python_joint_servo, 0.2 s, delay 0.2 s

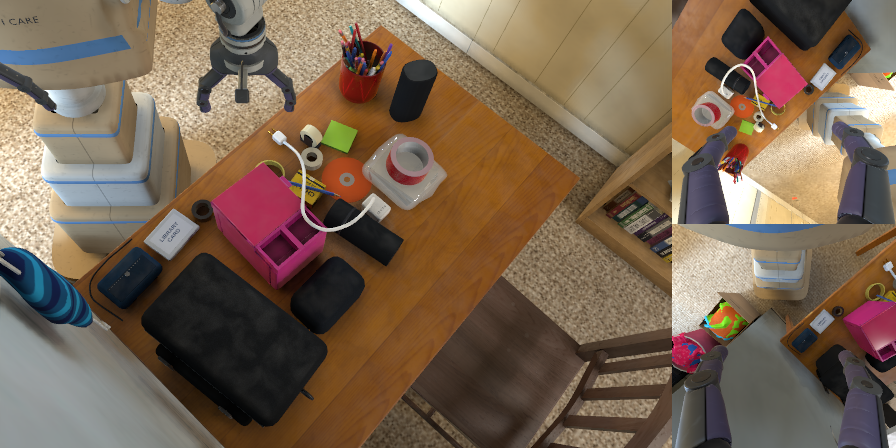R joints 159 -17 -115 79 -47 71 110, 282 36 434, 0 0 -100, 0 100 0, 126, tips 0 -74 146, 0 74 147. L joints 0 144 23 108 -81 56 -142, 283 407 438, 2 -1 -100, 2 -100 1, 113, tips 0 65 146, 0 -64 147. Torso joints 508. Camera 795 446 1189, -38 11 -92, 5 99 10
right.servo_j([2.773, -0.289, -2.000, 1.374, -0.826, 1.246, 1.920])
right.gripper.move(0.126)
right.move_thumb(0.000, -0.074, 0.146)
right.move_index(0.000, 0.074, 0.147)
left.servo_j([-0.008, 2.518, 0.393, 1.894, -1.409, 0.975, -2.482])
left.gripper.move(0.113)
left.move_thumb(0.000, 0.065, 0.146)
left.move_index(0.000, -0.064, 0.147)
torso.move(0.508)

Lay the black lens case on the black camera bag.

right.servo_j([2.770, -0.288, -1.998, 1.377, -0.827, 1.242, 1.921])
left.servo_j([0.238, 2.303, 0.050, 2.061, -1.241, 0.694, -2.349])
left.gripper.move(0.096)
left.move_thumb(0.000, 0.055, 0.146)
left.move_index(0.000, -0.056, 0.147)
torso.move(0.509)
